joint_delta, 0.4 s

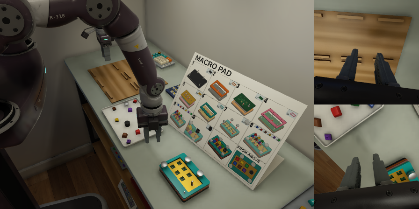R joints -11 46 32 82 -1 21 110, 455 -115 74, -1 -1 -100, 99 -14 -1, 28. L joints 40 43 21 95 0 21 -31, 366 442 120, -1 -1 -100, -15 99 0, 36. Torso joints 867. Base. Camera 321 -674 683, 20 75 -63, 96 -27 -1

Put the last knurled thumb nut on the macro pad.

R397513491481512515098500 L500500500500501500500500 B500500500
